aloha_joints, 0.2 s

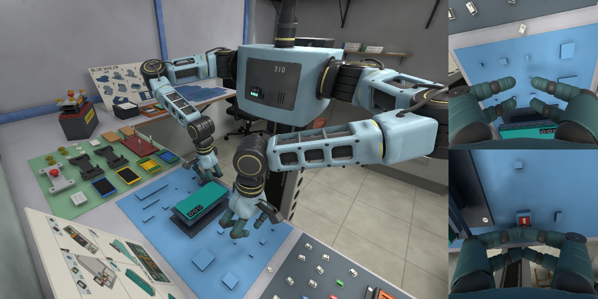R joints 85 37 -115 121 -103 69 2, 314 -98 8, -10 0 -100, -9 -100 1, 0, tips 19 -5 108, 19 6 108, -19 5 109, -19 -6 109. L joints 95 45 -112 109 -92 72 53, 434 167 67, -1 0 -100, 99 -17 -1, 19, tips 19 18 110, 19 -18 109, -19 -18 109, -19 18 109. Torso joints 711. Base. Camera 725 354 506, -64 -57 -52, -67 74 0
[1.654, 0.787, -1.946, 1.899, -1.609, 1.258, 0.933, 0.17, 0.019, 0.018, 0.110, 0.019, -0.018, 0.109, -0.019, -0.018, 0.109, -0.019, 0.018, 0.109, 1.484, 0.640, -1.999, 2.118, -1.795, 1.209, 0.035, 0.00, 0.019, -0.005, 0.108, 0.019, 0.006, 0.108, -0.019, 0.005, 0.109, -0.019, -0.006, 0.109, 0.711, 0.000, 0.000, 0.000]

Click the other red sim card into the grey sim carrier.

[1.652, 0.785, -1.946, 1.893, -1.608, 1.256, 0.930, 0.17, 0.019, 0.018, 0.109, 0.019, -0.018, 0.109, -0.019, -0.018, 0.109, -0.019, 0.018, 0.109, 1.488, 0.652, -1.980, 2.101, -1.756, 1.211, 0.024, 0.00, 0.019, -0.002, 0.106, 0.019, 0.000, 0.105, -0.019, -0.001, 0.104, -0.019, 0.001, 0.104, 0.712, 0.000, 0.000, -0.001]
